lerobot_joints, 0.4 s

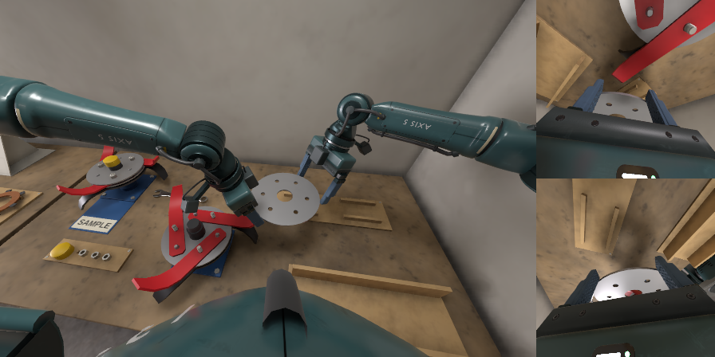R joints 91 35 -92 90 -72 80 -64, 471 -93 169, -15 29 -95, -88 -47 0, 99. L joints 111 37 -114 124 -90 54 24, 389 62 166, 16 -28 -95, 88 48 1, 74. Torso joints 444. Base. Camera 112 5 527, 73 4 -69, 6 -100 0
{"right_j1.pos": 91.2, "right_j2.pos": 34.7, "right_j3.pos": -92.3, "right_j4.pos": 90.4, "right_j5.pos": -72.1, "right_j6.pos": 79.6, "right_j7.pos": -64.2, "right_grip.pos": 90, "left_j1.pos": 111.1, "left_j2.pos": 36.9, "left_j3.pos": -114.4, "left_j4.pos": 123.7, "left_j5.pos": -90.3, "left_j6.pos": 54.1, "left_j7.pos": 24.2, "left_grip.pos": 68, "t1.pos": 444.3, "forward.pos": 0.0, "left.pos": 0.0, "turn_left.pos": 0.0}

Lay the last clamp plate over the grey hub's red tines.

{"right_j1.pos": 91.3, "right_j2.pos": 23.7, "right_j3.pos": -92.3, "right_j4.pos": 91.8, "right_j5.pos": -73.2, "right_j6.pos": 75.5, "right_j7.pos": -53.2, "right_grip.pos": 89, "left_j1.pos": 115.4, "left_j2.pos": 56.6, "left_j3.pos": -119.4, "left_j4.pos": 133.4, "left_j5.pos": -90.5, "left_j6.pos": 55.7, "left_j7.pos": 13.7, "left_grip.pos": 67, "t1.pos": 444.8, "forward.pos": 0.0, "left.pos": 0.0, "turn_left.pos": 0.0}
